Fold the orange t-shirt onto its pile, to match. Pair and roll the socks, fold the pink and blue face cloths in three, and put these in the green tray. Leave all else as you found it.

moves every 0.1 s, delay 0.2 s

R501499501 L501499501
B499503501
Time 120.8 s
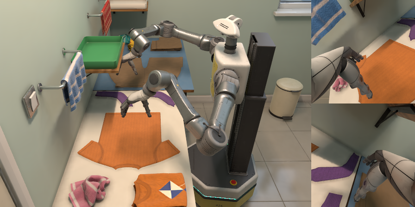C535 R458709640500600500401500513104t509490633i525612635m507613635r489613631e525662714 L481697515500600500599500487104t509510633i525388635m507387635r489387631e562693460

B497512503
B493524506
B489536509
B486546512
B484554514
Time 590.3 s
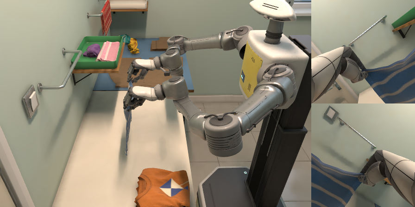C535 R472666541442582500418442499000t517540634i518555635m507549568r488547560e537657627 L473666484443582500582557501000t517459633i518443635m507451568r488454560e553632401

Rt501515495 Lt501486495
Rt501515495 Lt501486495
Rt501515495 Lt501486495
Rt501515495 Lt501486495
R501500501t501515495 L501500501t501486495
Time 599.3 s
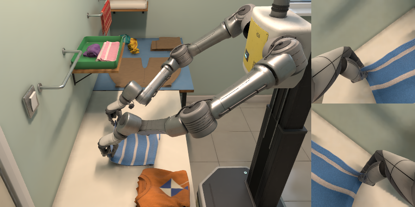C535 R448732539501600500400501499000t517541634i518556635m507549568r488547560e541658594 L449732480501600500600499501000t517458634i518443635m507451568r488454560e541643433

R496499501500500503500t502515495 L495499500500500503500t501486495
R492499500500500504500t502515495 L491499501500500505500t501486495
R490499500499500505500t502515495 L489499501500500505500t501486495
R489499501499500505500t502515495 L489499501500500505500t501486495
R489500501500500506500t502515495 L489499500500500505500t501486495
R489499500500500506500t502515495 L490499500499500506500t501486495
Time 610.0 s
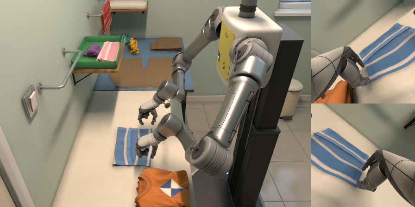C535 R492731538501600500400501500023t514523634i517578635m507547580r490544572e544683623 L492731477500600500600500497023t514477634i516422636m507453580r489456571e545652397

R500524502499500501500 L498523504
L500508502500499500500
hold
hold
R501499501
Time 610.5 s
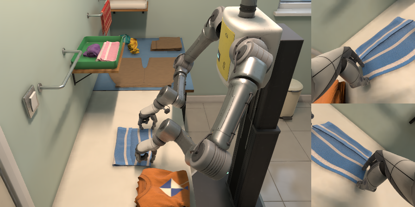C535 R492740539500600500400500500024t514523634i517579635m507547580r490544572e547685623 L491740478500600500600500500024t514477634i517421636m507453580r489456571e546658401

L500499501
R500500501 L499499501
L499499501
hold
hold
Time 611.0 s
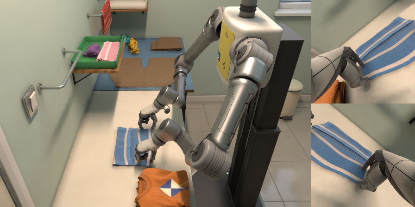C535 R492740539500600500400500500024t514523634i517579635m507547580r490544572e548685623 L490740479500600500600500501024t514477634i517421636m507453580r489456571e546659401

hold
R501501500 L501501501
R501505500 L501504501
R501507501 L501506500
R501508501 L501507500
R501507501 L502506501
R501505501 L502504501
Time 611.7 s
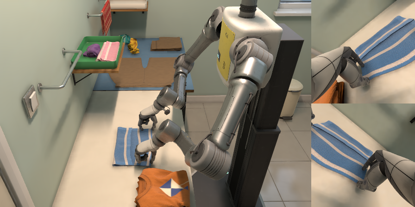C535 R492742539500600500400500500024t514523634i517579635m507547580r490544572e548686623 L490742479500600500600500501024t514477634i517421636m507453580r489456571e546659402

Li500499500
L501503500
R501503501t500503500i500498500 L501502500
Rt500507499i500494500m500500497r500500498 Lt500501500
R501502501t501512498i501490499r500500497
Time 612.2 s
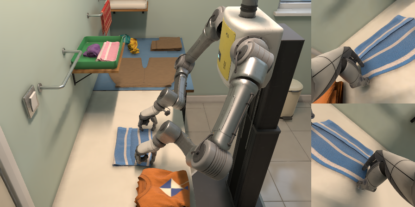C535 R492743539499600500400499500024t514523634i517579635m507547580r490544572e549686622 L490743479499600500600501501024t514477634i516421635m507453580r489456571e547660402

Rt500509499m500500496r500500497
R501502501t500510498i501489498m500500497r500500497
R500502501t500504499i501494499m500500497r500500497 L500501500t501494499i501505499m500500499r500500499
R499502500t500506499i501493499m500500497r500500497 Lt501488498i502511498m500500497r500500497
Rt499501500i500498500m500500497r500500497 L499502500t501484497i502515497m500500496
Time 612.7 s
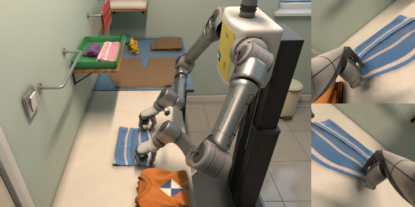C535 R492743539499600500400499500006t516536632i517568633m507547575r490544568e549686622 L490743479499600500600501501024t514478634i516421635m507453580r489456571e547660402

R499501501t499506499i500495499m500500497r500501497 Lt500487498i501512498r500500497
R499502501t500505499m500500497r500501497 L499501500t500491498i501509498m500500497r500500497
R499502501t500508499i501494499m500500497r500501497 Lt499494499i500506499m500500497r500500497
R499502501t500507498i501494499m500501497 L499501500t499494499i500505499m500500497r500500497
R499502501t500508498i501494499r499501498 L499501501t499494499i500505499m500500497r500499497
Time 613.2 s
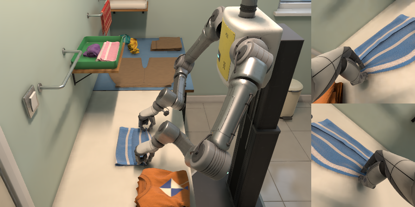C535 R491744539500600500400500500000t517539632i518563632m507547571r490545563e548686622 L489743479500600500600500501000t517461631i518437632m507453575r489456567e546660402

R499502501t500508497i501493498 L499501500t500494498i501505499m500500497r500499497
R499502501t500508497r500501499 L498502500t500493498i501506499m500500497r500499497
R498503501t500509497 L498502500t500492498m500500497
R498503501t500509498r500501500 L498501500t500492498i500506499m500499497r500499498
R498502501t500509498 L498501500t500491498
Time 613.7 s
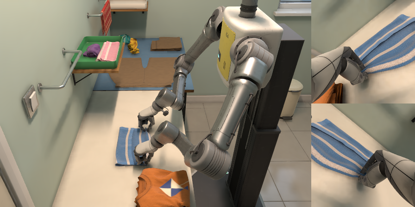C535 R490743539500600500400500500000t517540632i518560632m507548568r489546560e548686622 L488743479500600500600500501000t517461632i518440632m507453570r489455562e546660403

Rt500509497i500494498 L498502500t500490497i501507498m500499499r499498499
R498503501t500509497 L498502500t500489497m500499499
Rt500509497i501493498 L498502500t500489497i501507498
R498502501t500509497 L498501500t500489497
Rt500510497 Lt500489497i501508498
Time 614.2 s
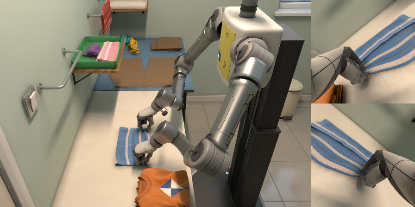C535 R489743539500600500400500500000t517541632i518560632m507548568r489547560e547685622 L487743479500600500600500501000t517461633i518440633m507452568r489453560e546660403

Rt500510497i501493498 Lt501488496
R501503501t501510497 L500502500t501488496i502509497
Rt501510497 Lt501487496
Rt500511497i501492498 Lt501487496
Rt500511497 Lt501487496i501509497
Rt500511496 L501501501t501487496
R501503501t501512496i501491497 Lt501487496
Rt501512496 Lt501487496i501510497
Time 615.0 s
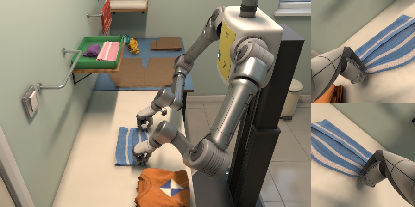C535 R488743539500600499400500500000t517540633i518560633m507548568r489547560e547685622 L487743479500600500600500501000t517460633i518441634m507451567r488453560e545660403

Rt501512496 Lt501487495
R501503501t501512496 L501502500t501486495i502510496
R499499501501500498500t501512496 L500498499500500498500t501486496i502511496
R497492502501500494500t501512496 L498492499500500494500t501486496
R495486502501500491500t501513496 L495486499499500492500t501486495
R495482501500500490500t501513496 L495482500499499491500t501486495
R493483501501499489500t501513496 L494483500500499489500t501486495
